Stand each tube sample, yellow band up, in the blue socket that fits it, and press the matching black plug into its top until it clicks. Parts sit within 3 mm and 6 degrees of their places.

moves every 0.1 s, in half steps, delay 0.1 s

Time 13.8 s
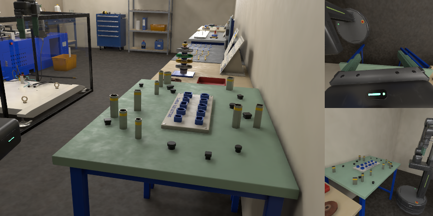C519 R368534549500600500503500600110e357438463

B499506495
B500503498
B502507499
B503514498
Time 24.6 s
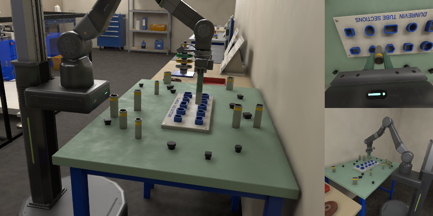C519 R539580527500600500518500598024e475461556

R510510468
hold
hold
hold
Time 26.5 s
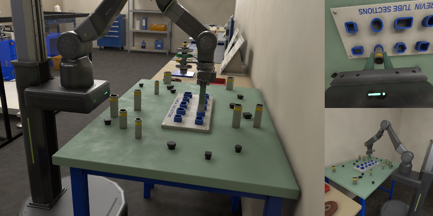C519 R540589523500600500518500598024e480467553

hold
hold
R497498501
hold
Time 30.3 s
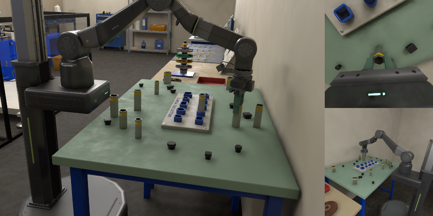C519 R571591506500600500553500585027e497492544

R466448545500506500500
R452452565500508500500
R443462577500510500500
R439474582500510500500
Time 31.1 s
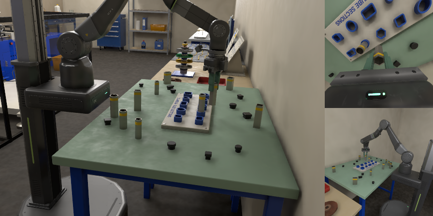C519 R549579536500600500564500577027e479465561

R463508548500506500500
R476508529500504500500
R489504511
hold
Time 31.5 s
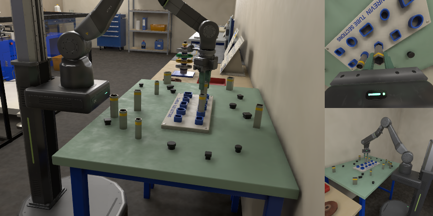C519 R544581543500600500566500575027e477462564

hold
hold
hold
R497506501
R497514501
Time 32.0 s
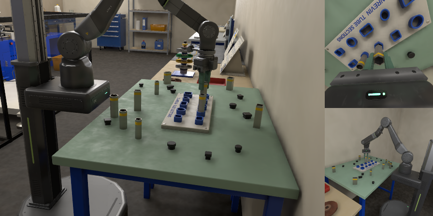C519 R544581542500600500566500575027e477462564

R500516500
R500516500
R498522499
R498528499
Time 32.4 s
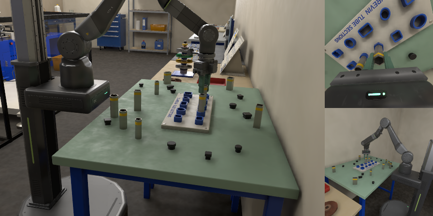C519 R544585542500600500566500575027e478464564

R498518499
hold
hold
R497500501500500500516
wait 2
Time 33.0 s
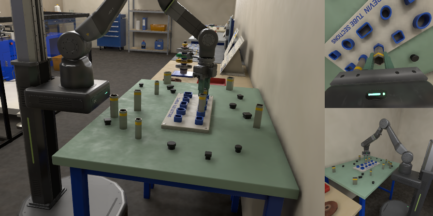C519 R544588542500600500566500575027e480465564

hold
hold
hold
R498486499
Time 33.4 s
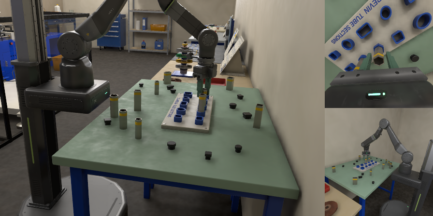C519 R544588543500600500566500575043e481466564

R498466499
R507446494500498500500
R523436483499496497500
R545444466499492497500
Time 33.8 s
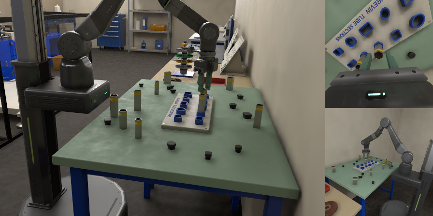C519 R546580542500600500566500576043e478463564

R563458451499490497500
R575474443497488497500
R578484440497486497500
R580492441498486495500
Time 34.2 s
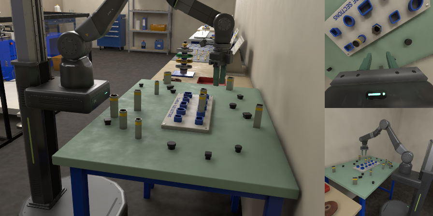C519 R562572530503600499558500581043e484469558

R578498440498488495500
R578504440498488495500
R580510441496486494500
R575518443496488494500
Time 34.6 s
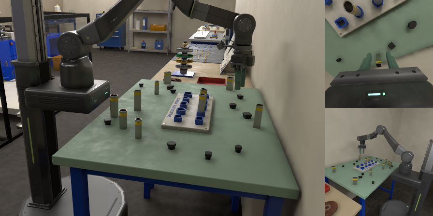C519 R580573517506600497550499587043e495485552

R569524449498488495500
R554530459497490497500
R536532473497492497500
R518524486
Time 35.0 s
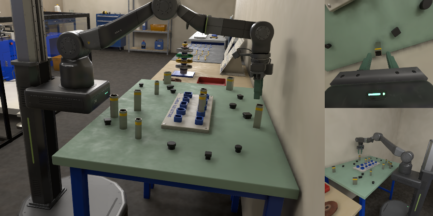C519 R591579508508600496544500590043e502500547

hold
hold
hold
hold
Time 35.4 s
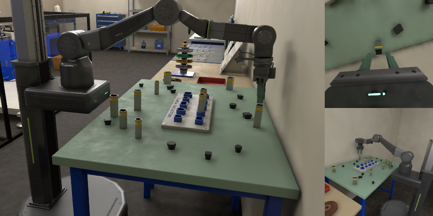C519 R593581507509600496543500590043e504505546

R499526502
R499552502500498500500
R497556501
R498538499
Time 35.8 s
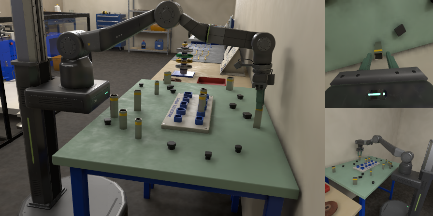C519 R593589507509600496542500591043e505509546

R496520500
R497508501
hold
hold
R497496501500500500460
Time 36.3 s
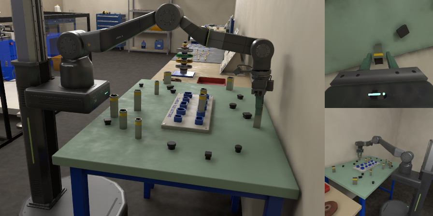C519 R593592507509600496542500591043e505510546

R497496501500500500460
R498498499500500500460
hold
R497498501500500500468
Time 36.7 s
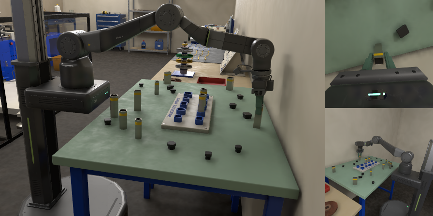C519 R593592507509600496542500591025e505510546

hold
R497494503
R493480508
R485464516500498500500
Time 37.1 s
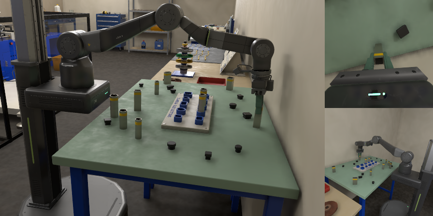C519 R592591508509600496542500591025e505508546

R469456537500494500500
R452456559500492500500
R442460574500492500500
R436468578500492500500
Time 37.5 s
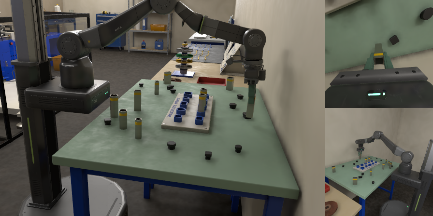C519 R585583516509600496538500592025e500495550

R435478582500490500500
R432484583500490500500
R432488583500490500500
R433490581502490501500
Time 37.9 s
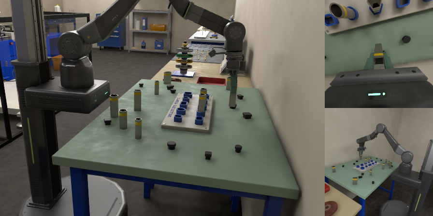C519 R570579536510599497531500595025e487473562

R433494581501490503500
R433498581499490502500
R436502578500490500500
R443504570502492501500
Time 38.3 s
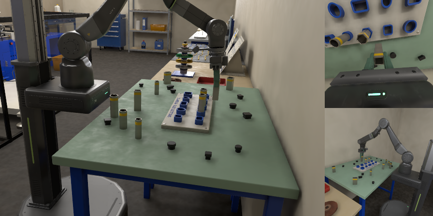C519 R556579553510599497524500597025e478463570

R456506554502494501500
R467506537500496500500
R480504518
hold
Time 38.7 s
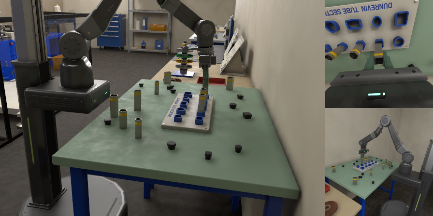C519 R549581562510599498521500598025e475460574

R500498500
hold
hold
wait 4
R496506499
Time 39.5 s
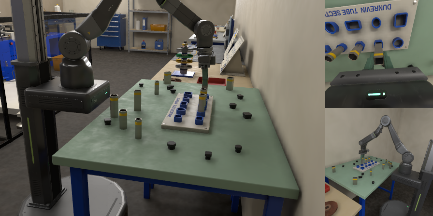C519 R549581562510600498521500598025e475460575

R496512499
R499516497
R498516499
R498522499
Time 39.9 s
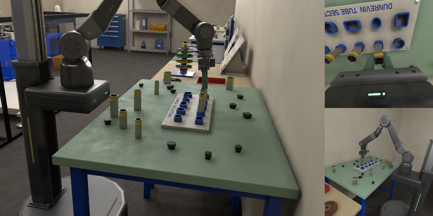C519 R549584562510599498521500598025e476461575

R498528499
R498518499
R498506499
hold
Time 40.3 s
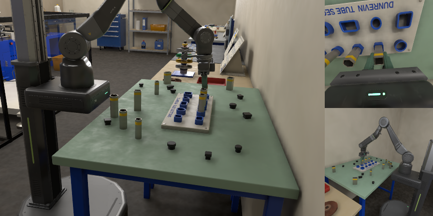C519 R549588562510600498521500598025e479464575

hold
R498498499500500500516
hold
hold
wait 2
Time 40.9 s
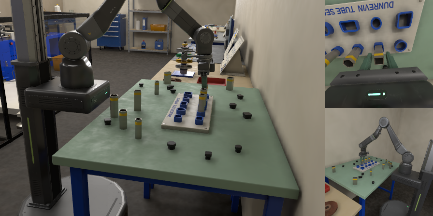C519 R549588562510600498521500598041e479464575

hold
R498496499
R498476499
R496454500
R489432507500496500500
R479424516499492502500
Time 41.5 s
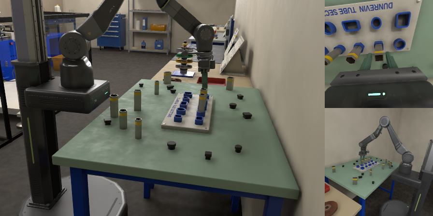C519 R548582562510599498520500598041e474459575

R454442536501488503500
R430472555500484504500
R418490565500482504500
R415496566500484504500
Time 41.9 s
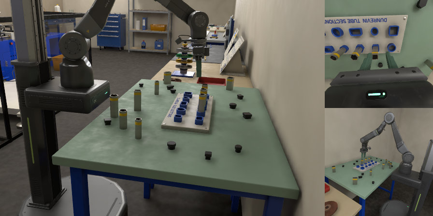C519 R537572571508600499510500599041e462451579

R415500566500484504500
R417502567500484504500
R417504567500484504500
R416508564500484504500
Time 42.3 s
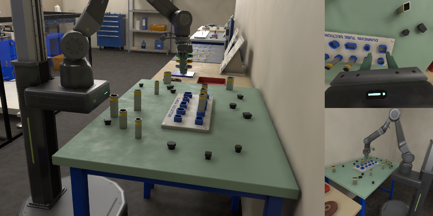C519 R522572583506600500500500600041e454447583

R418516563500484504500
R421526562500484504500
R427536556500484504500
R439544547500486504500
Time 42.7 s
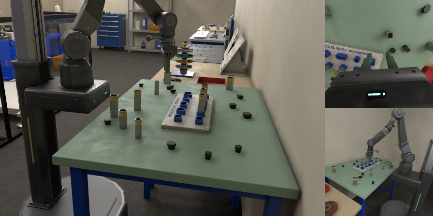C519 R505576597503600500488501599041e446445589

R457544533501488503500
R474536518501492503500
R487520506
hold
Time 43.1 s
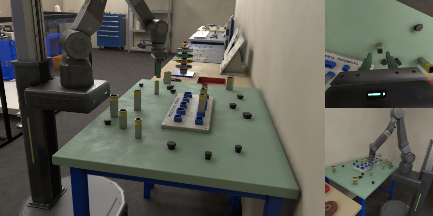C519 R494585605500600499479501598041e448447596

hold
hold
hold
R500526500
R501552503
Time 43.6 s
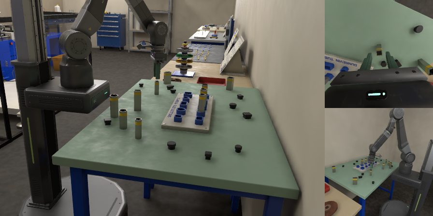C519 R495586605500600500479500598041e450448597

R500556500
R498542499
R499522497
hold
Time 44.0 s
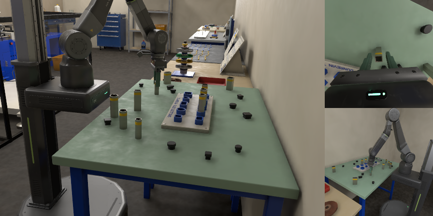C519 R495597605500600500479500598041e457454602

R498500499
hold
R498498499500500500460
R499498497
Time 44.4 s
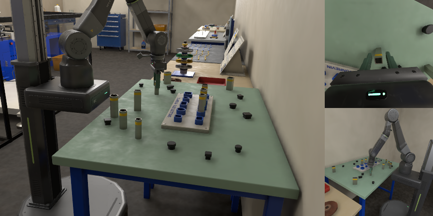C519 R495597606500600500479500598041e457454602

hold
hold
hold
hold
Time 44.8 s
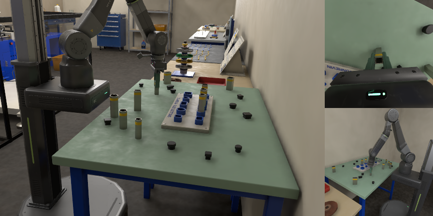C519 R495597605500600500479500598020e458454602

R499496497
R502482490500502500500
R504466474500504500500
R510460446500506500500
R516462418500510500500
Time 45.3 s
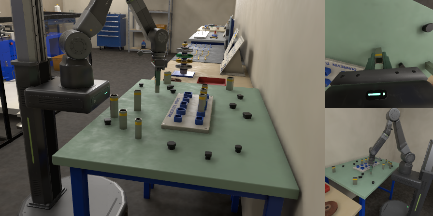C519 R496592602500600500481500598020e455452599

R521468401500512500500
R522474393500512500500
R523480389498514499500
R523484389498514499500
